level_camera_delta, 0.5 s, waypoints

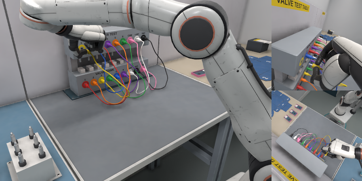R -178 252 811, -5 88 48, 75 -28 60, 0, tips 25 52 154, 26 79 157, 9 64 89, -14 61 80, -31 59 72. Base. Camera 1312, 1 45 89, 100 -1 0

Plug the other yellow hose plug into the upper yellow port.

R495501505501499501500t501504499i501496499m500500500r500500500l501500500 B500500500
